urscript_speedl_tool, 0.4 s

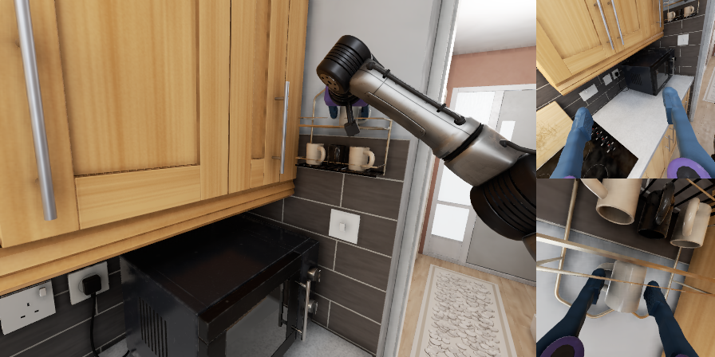R 200 -52 632, 37 29 88, -92 -1 39, 58. L -199 118 -244, -12 19 97, 99 0 12, 100. Camera 332, 1 20 98, 100 -5 0

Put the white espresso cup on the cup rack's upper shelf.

speedl(in_tool([-0.006, -0.015, -0.138, -0.06, 0.00, -0.02]), a=5) # right
rq_move(85) # right
speedl(in_tool([0.000, 0.000, 0.000, 0.00, 0.00, 0.00]), a=5) # left
rq_move(0) # left
